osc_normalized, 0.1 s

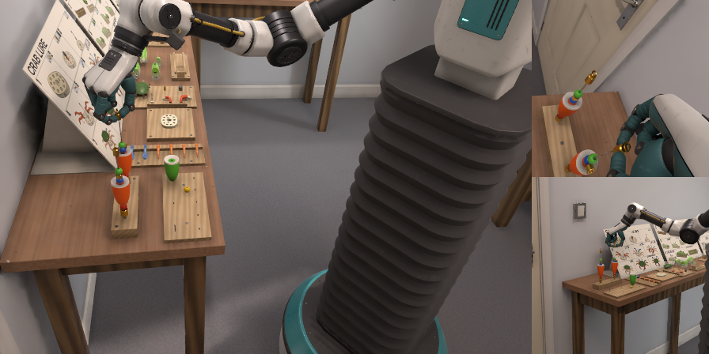R 568 -461 194, 0 0 -100, 99 17 0, 1, tips 18 34 106, 20 56 107, 6 45 64, -10 42 57, -22 41 52. Base. Camera 949 247 691, -61 -49 -62, -69 72 10

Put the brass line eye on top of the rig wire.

[0.000, 0.003, -0.014, 0.000, 0.000, 0.000, 1.00, 0.000, 0.000, 0.000, 0.000, 0.000, 0.000, 0.000, 0.000, 0.000, 0.000, 0.000, 0.000, 0.000, 0.000, 0.000, 0.000, 0.000, 0.000]
